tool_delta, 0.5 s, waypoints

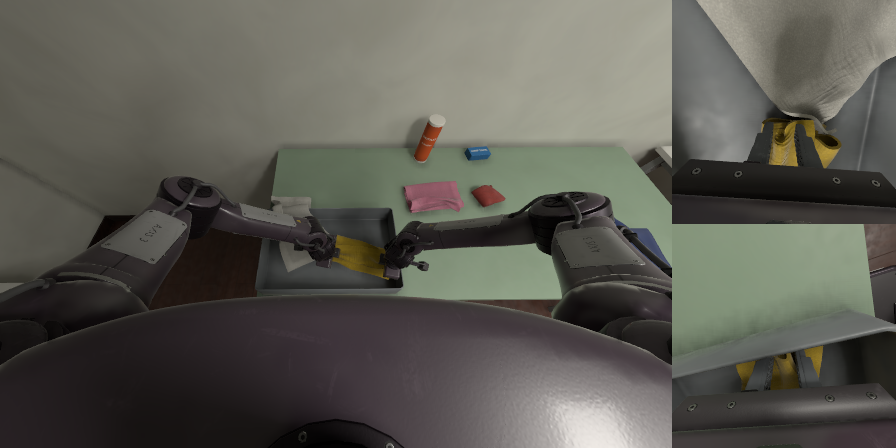R 195 811 251, 7 99 14, -21 15 -97, 26. L -23 810 301, 9 96 28, 19 -29 94, 26. Base. Head 0 62. Camera 850, 0 88 47, 100 0 0

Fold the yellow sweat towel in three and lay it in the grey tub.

R501535493487500499500 L501469489512500500500 B500500500
